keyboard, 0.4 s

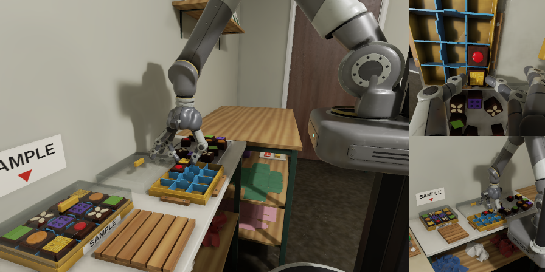R -67 287 727, -3 100 1, -95 -3 31, 38, tips 0 -32 176, 30 105 171, 0 29 178, -30 105 171. Camera 336, 0 28 96, 100 0 0

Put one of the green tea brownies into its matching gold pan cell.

> d7 r18 w9 e4 z14 thumb 0 -5 0 index 0 13 -9 middle 0 6 0 ring 0 14 -10
